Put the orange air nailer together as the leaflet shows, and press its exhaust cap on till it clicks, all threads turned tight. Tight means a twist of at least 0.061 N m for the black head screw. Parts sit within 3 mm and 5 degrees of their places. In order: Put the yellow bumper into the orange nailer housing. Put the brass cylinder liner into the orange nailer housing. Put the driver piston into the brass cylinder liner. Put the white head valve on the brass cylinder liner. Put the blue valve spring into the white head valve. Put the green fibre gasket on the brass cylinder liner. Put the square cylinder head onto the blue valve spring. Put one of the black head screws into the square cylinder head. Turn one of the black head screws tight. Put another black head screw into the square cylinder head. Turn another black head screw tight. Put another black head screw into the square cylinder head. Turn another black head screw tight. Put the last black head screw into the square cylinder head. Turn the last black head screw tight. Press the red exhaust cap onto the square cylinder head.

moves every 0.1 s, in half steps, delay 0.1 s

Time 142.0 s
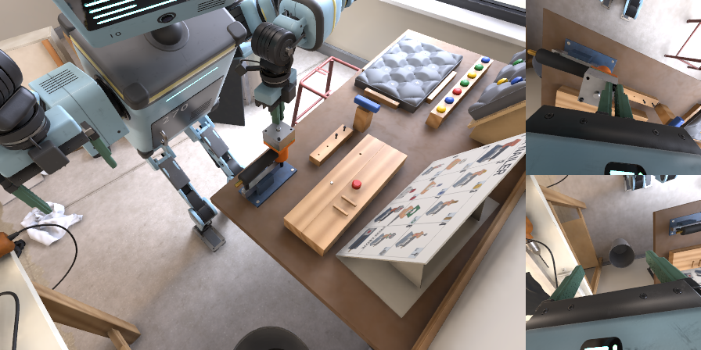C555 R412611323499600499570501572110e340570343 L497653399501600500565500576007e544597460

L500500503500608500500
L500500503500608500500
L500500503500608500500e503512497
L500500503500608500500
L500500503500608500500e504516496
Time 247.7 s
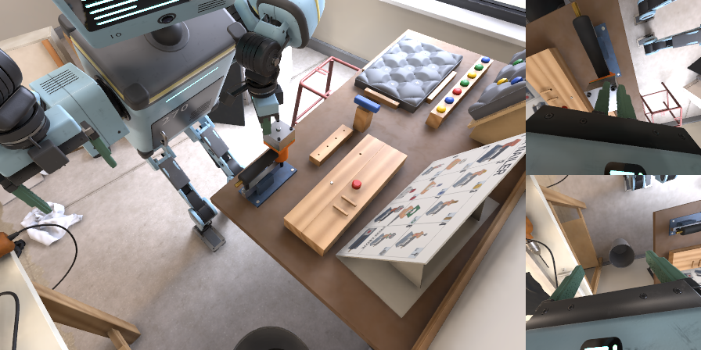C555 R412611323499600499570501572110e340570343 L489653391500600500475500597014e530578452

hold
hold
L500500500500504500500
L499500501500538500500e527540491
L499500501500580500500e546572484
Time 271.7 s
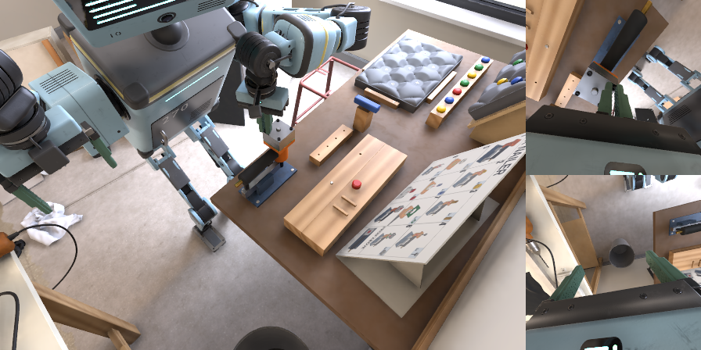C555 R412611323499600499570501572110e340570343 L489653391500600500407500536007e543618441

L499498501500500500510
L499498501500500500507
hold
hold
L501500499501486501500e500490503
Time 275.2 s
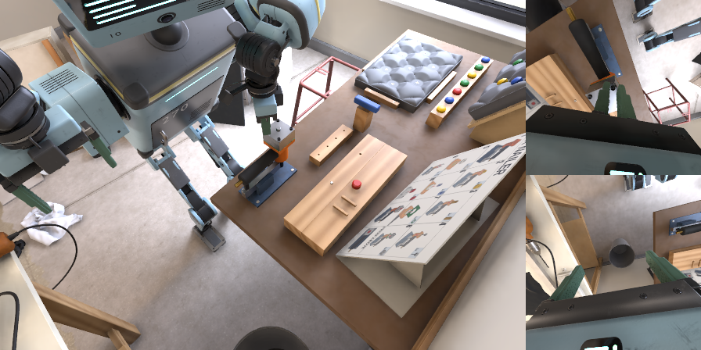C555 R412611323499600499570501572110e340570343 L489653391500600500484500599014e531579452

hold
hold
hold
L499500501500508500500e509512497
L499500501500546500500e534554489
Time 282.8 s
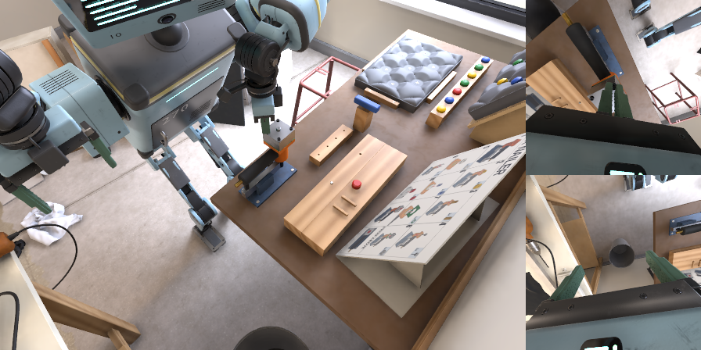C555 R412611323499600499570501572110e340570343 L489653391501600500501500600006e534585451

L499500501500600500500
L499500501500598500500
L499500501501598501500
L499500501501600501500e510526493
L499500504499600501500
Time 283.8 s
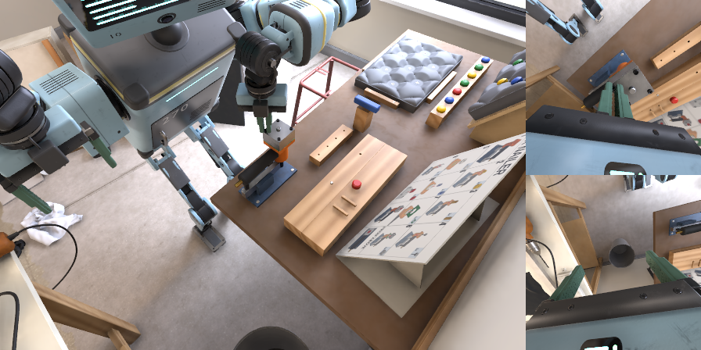C555 R412611323499600499570501572110e340570343 L489653391500600500599500488007e541601447

L500500500501540501500
L500500500500572503500
L500500500499552501500
L500500500500518500500
L500500500500504500500
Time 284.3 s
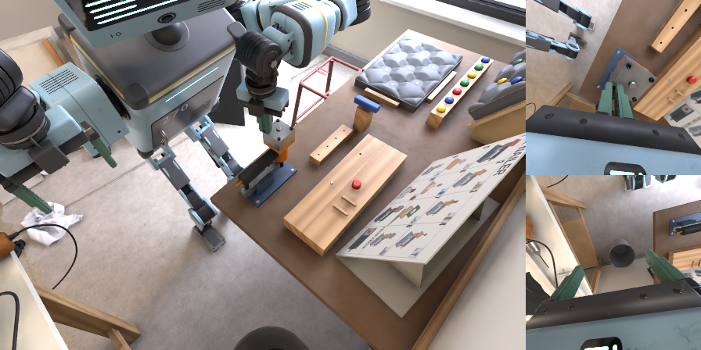C555 R412611323499600499570501572110e340570343 L489653391500600500589500455007e542604446

hold
L500500500500506500500
L499500501500538500500
L499500501500566500500e503512497
L499500501499550501500
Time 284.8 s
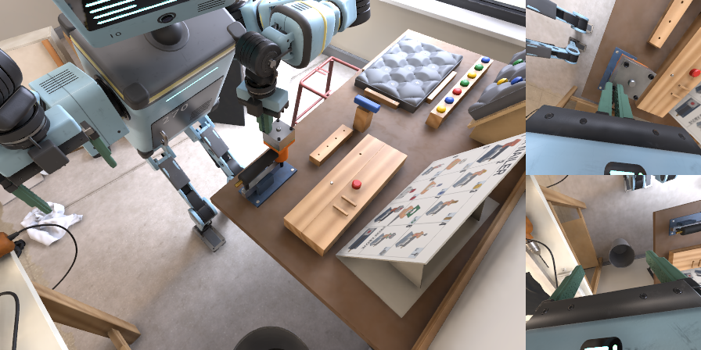C555 R412611323499600499570501572110e340570343 L489653391500600500582500443006e542605446

L497500500500520500500
hold
L497500500501500501500
L497500500500506503500
L497500500500538503500
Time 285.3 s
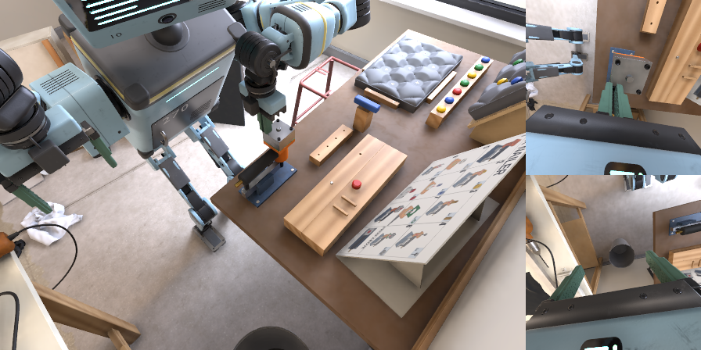C555 R412611323499600499570501572110e340570343 L489653391501600500567500426006e542606445

L497500500500568500500
L497500500500552500500e501510496
hold
L499500501
L499500501501502501500
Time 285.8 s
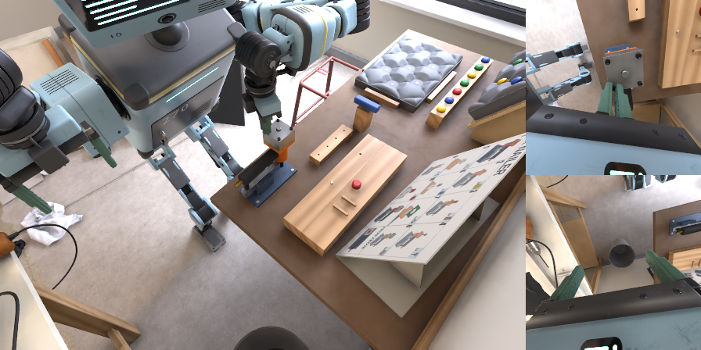C555 R412611323499600499570501572110e340570343 L489653391500600500538500408007e542608444

hold
hold
L499500501500500500511
hold
hold
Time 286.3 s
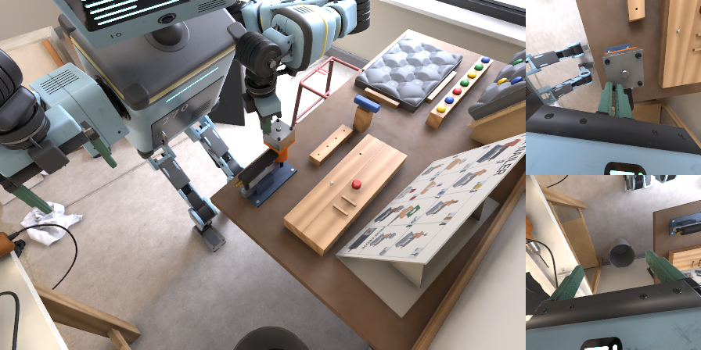C555 R412611323499600499570501572110e340570343 L489653391500600500538500407011e542608444

hold
hold
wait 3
L500484500
L501470499500498500519
L510464496500492500500
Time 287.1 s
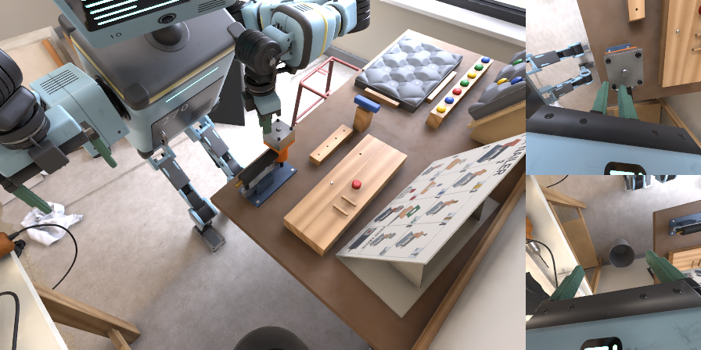C555 R412611323499600499570501572110e340570343 L489650391500600500538500407018e542608445

L520468492500482500500
L528480489500472500500
L534494486500466500500
L536500485500464500500e503490514
L537500484500464500500e503494511
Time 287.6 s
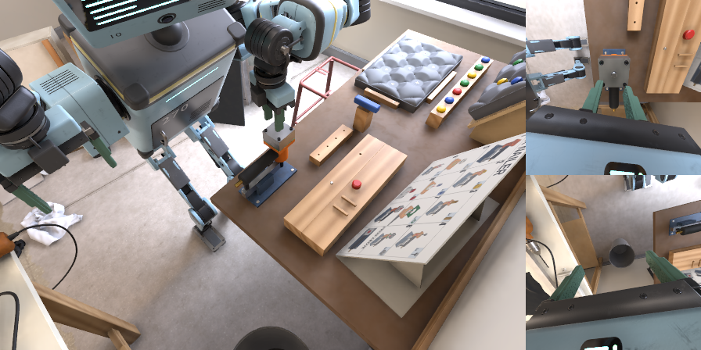C555 R412611323499600499570501572110e340570343 L495645388500600500558500418037e542605447

L537500487500464500500e504500510
L533502488500464500500e503498509
L530500488501464499500
L530502488501464499500
L540506484499464499500
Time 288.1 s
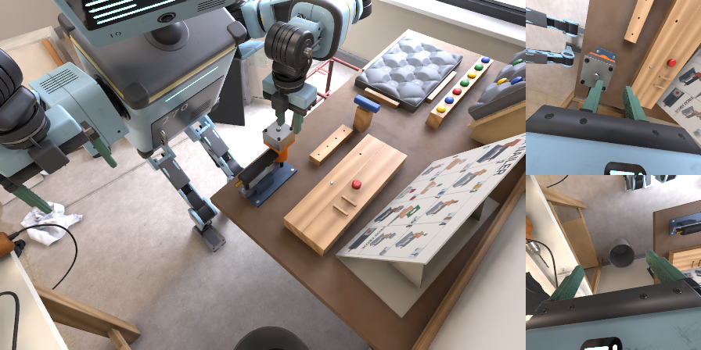C555 R412611323499600499570501572110e340570343 L505645385500600501582501443037e543604449

L551512481499464499500
L548518481500464500500
L540522484500464500500
L534526486500464500500
L534526486500464500500e501504501
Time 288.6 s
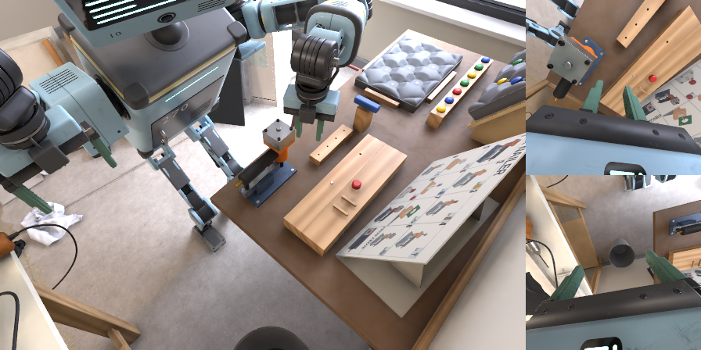C555 R412611323499600499570501572110e340570343 L516649380500600500596500474037e544606450

L534528486500464500500
L534530486499464499500
L537532487499464499500
L538532485500464500500
L537530484500464500500
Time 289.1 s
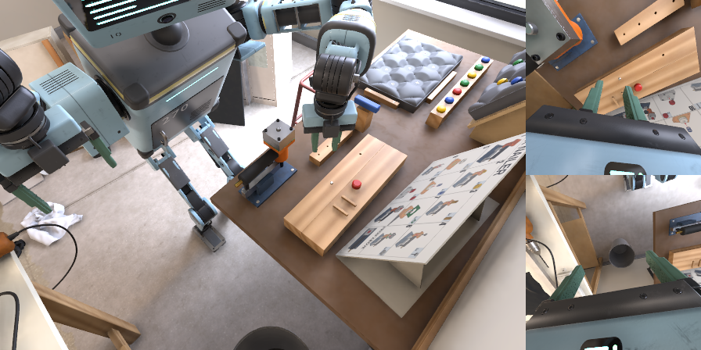C555 R412611323499600499570501572110e340570343 L526658377500600500600500508037e545609450

L536530485500464500500
L536532485500464500500
L538532485499464499500
L537532487499464499500e500510494
L537530487500464500500e497506489
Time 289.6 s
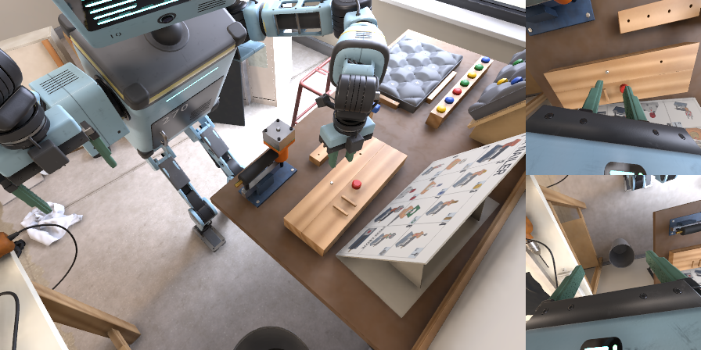C555 R412611323499600499570501572110e340570343 L536666372500600500591500541037e545614449

L537530484500464500500
L536532485500464500500
L531530486500466500500
L527530491501470499500
L519530493499482499500
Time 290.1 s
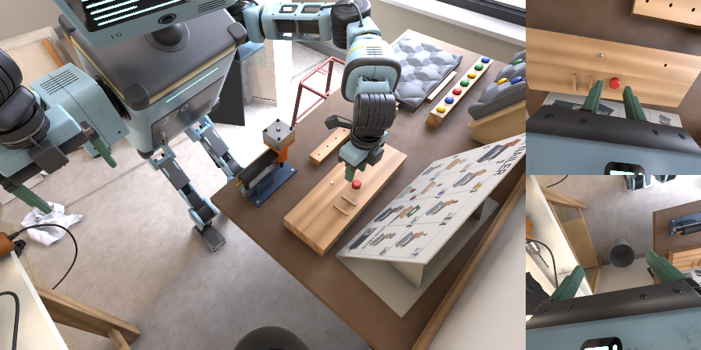C555 R412611323499600499570501572110e340570343 L545675369499600500573500569037e545617445

L509530497499494499500
L504518499500498500500
L501506499
hold
hold
hold
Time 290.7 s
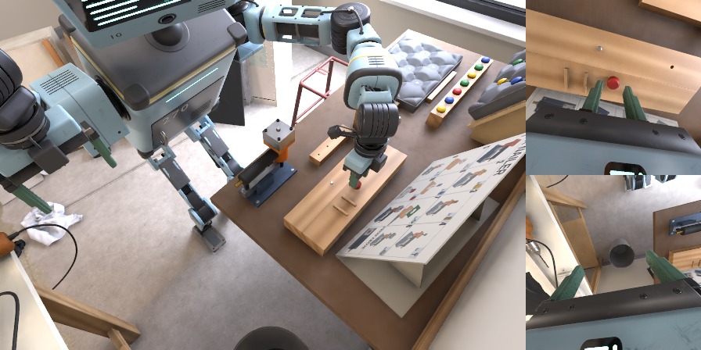C555 R412611323499600499570501572110e340570343 L547680368500600500568500573037e545620444

L500510500
L500520500
L500528500
L500528497
L500518497
L500506500
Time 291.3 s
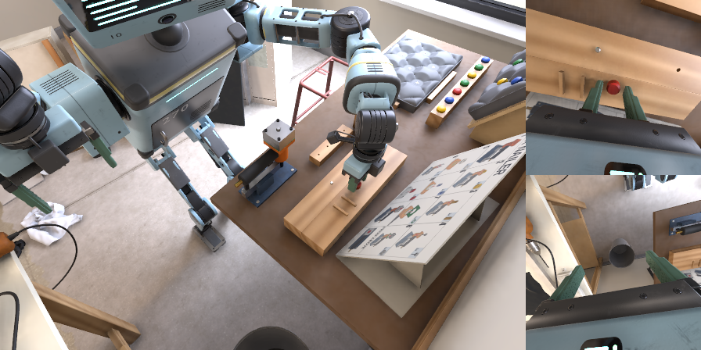C555 R412611323499600499570501572110e340570343 L547685368500600500569500573037e545623444

hold
hold
L500500500500500500477
hold
hold
hold
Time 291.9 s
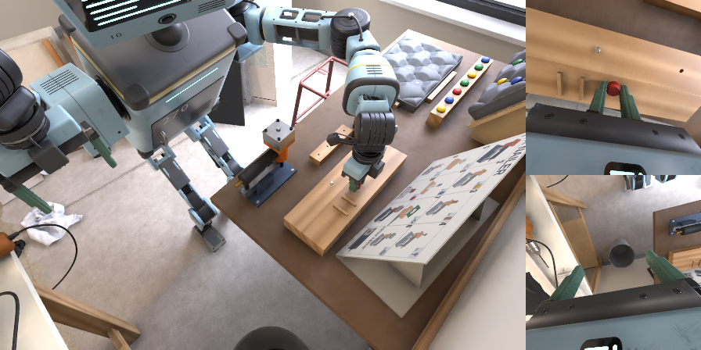C555 R412611323499600499570501572110e340570343 L547686368500600500569500573023e545624444

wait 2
L500490500
L497478503
L483456508e501470510
L467440515e503460517
L447432523
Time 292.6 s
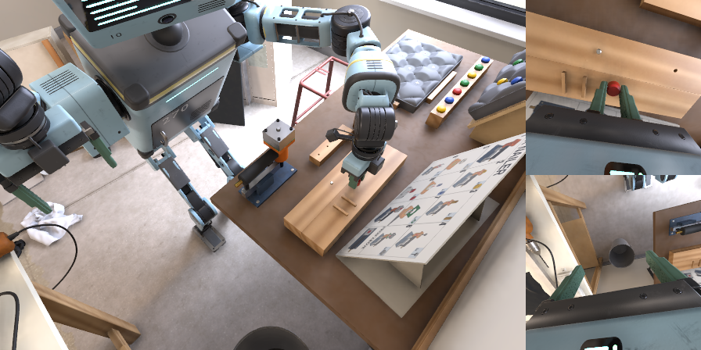C555 R412611323499600499570501572110e340570343 L546681368500600500569500573023e545621445

L431434533
L426430535
L426432535
L424432534e494456514
L424434534e491454511
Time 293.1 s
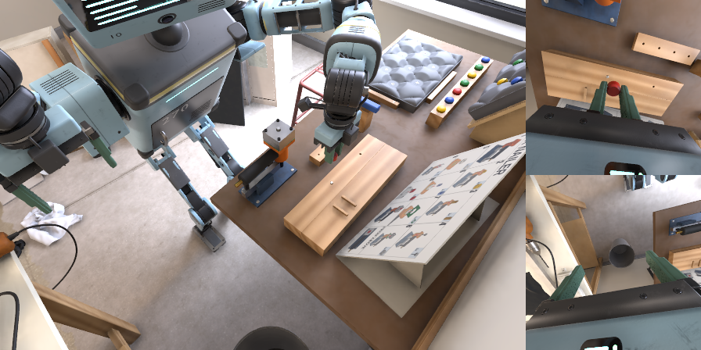C555 R412611323499600499570501572110e340570343 L528662377500600499569500573023e546611451

L424434537e491460511
L422438537e490464507
L417448538e487464501
L417462538e486464500
L434488530501500501500
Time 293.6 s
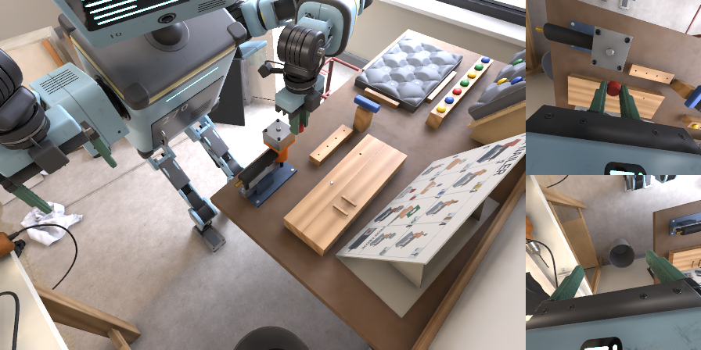C555 R412611323499600499570501572110e340570343 L505645388500600499569500573023e542597454

L454512522
L477520511
L493516501
L499508499
hold
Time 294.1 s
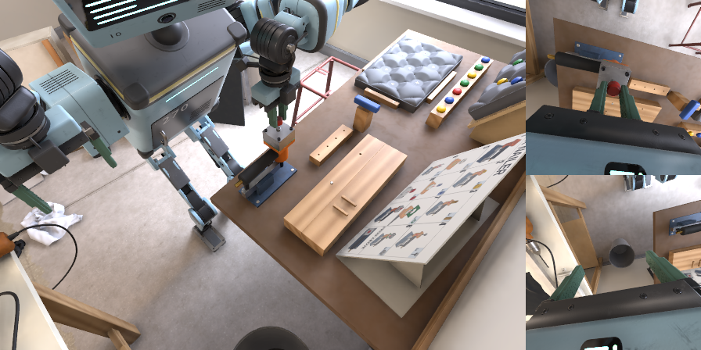C555 R412611323499600499570501572110e340570343 L497647391500600500569500573023e542598453

hold
hold
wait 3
L501510499
L501518499
L501518499
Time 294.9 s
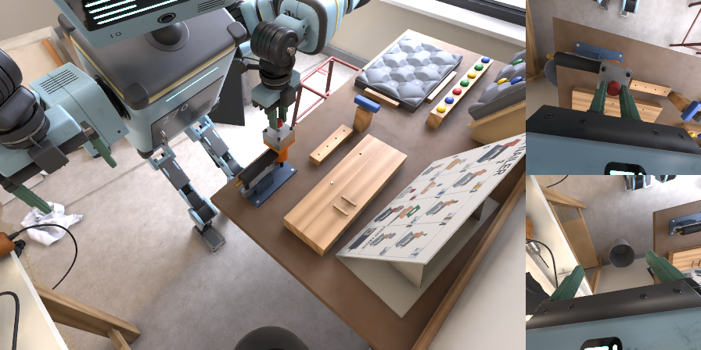C555 R412611323499600499570501572110e340570343 L497648391500600500569500573023e542598453

L501514499
L500510500
L500508500
L500506500
hold
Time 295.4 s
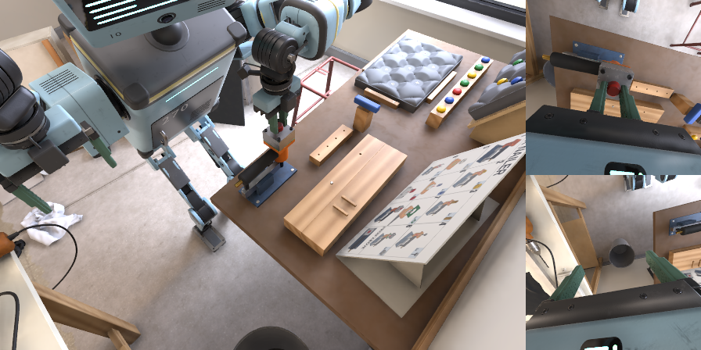C555 R412611323499600499570501572110e340570343 L497652391500600500569500573023e543600452

hold
hold
L500506500
L500512500
L500514500
L500516500
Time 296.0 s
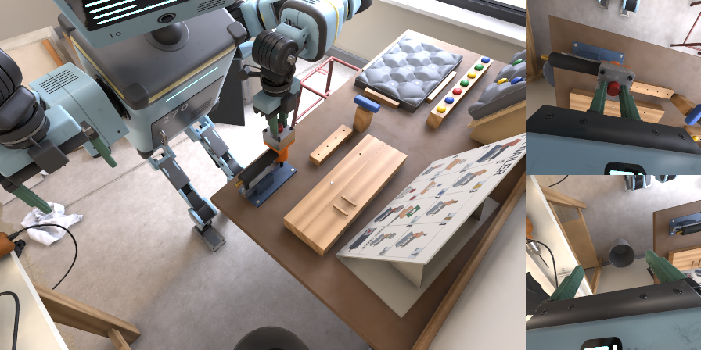C555 R412611323499600499570501572110e340570343 L497653391500600500569500573023e543601452

L500516500
hold
hold
L501510501
L500506500
L500500500
L500496500
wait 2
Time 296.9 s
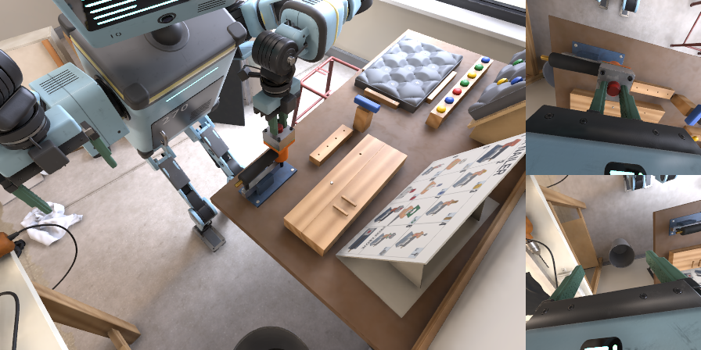C555 R412611323499600499570501572110e340570343 L497653391500600500569500573023e543601452

L500498500
L500500500500500500517
hold
hold
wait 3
L500480500
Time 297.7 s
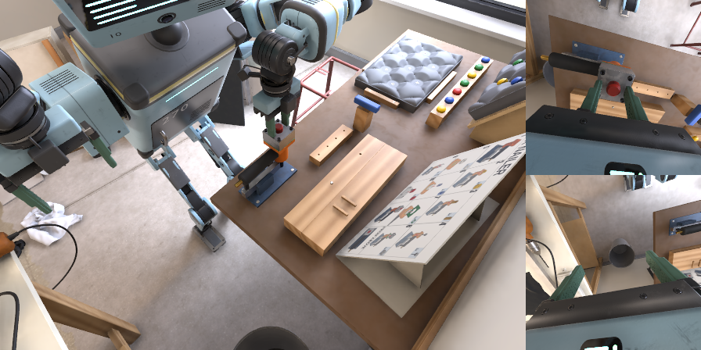C555 R412611323499600499570501572110e340570343 L497653391500600500569500573040e543601452

L501454499500500500540
L503434497e487466504
L507424493e483460503
L512418489e483464500
L514422486e483468497
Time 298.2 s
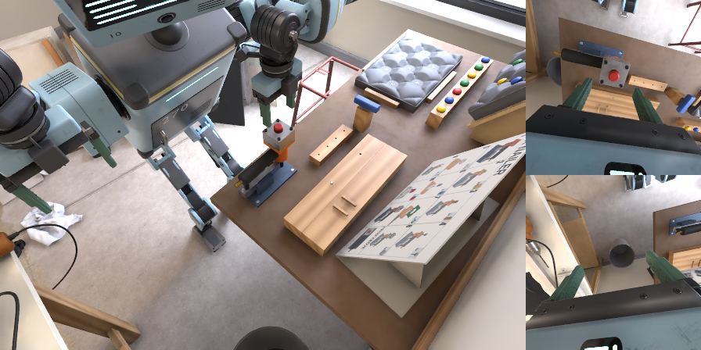C555 R412611323499600499570501572110e340570343 L498637390500600500569500573079e541594453

L513456488
L509492492
hold
L501504499
hold
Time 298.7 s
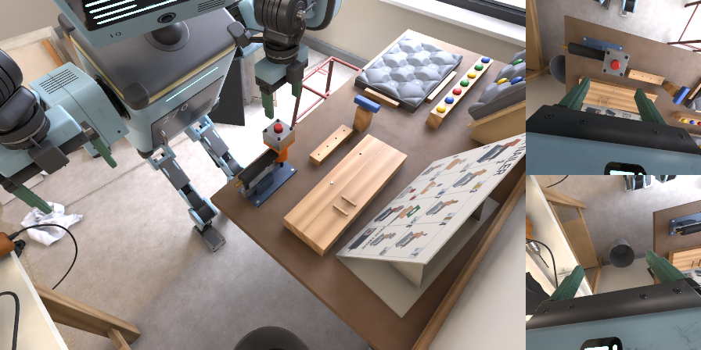C555 R412611323499600499570501572110e340570343 L500630388500600500569500573080e539591452

hold
hold
hold
hold
hold
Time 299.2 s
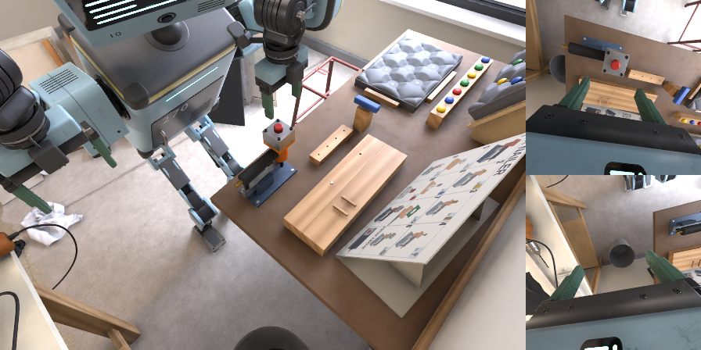C555 R412611323499600499570501572110e340570343 L500630388500600500569500573080e539591452

hold
hold
hold
hold
hold
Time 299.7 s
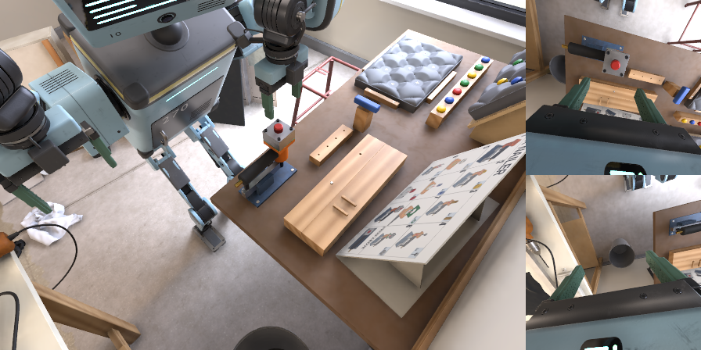C555 R412611323499600499570501572110e340570343 L500630388500600500569500573080e539591452

done
